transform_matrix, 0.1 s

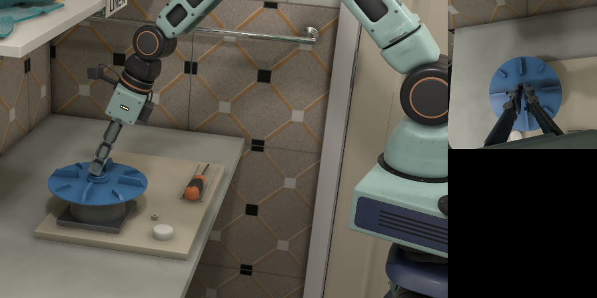R 624 164 136, 34 17 -92, 46 -89 0, 8. Base. Camera -206 1275 752, 41 -83 -38, -88 -47 7
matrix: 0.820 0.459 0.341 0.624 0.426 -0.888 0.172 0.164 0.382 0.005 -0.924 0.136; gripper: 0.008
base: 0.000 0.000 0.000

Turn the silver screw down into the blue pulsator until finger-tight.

matrix: 0.924 0.072 0.375 0.624 0.066 -0.997 0.029 0.163 0.376 -0.003 -0.927 0.134; gripper: 0.000
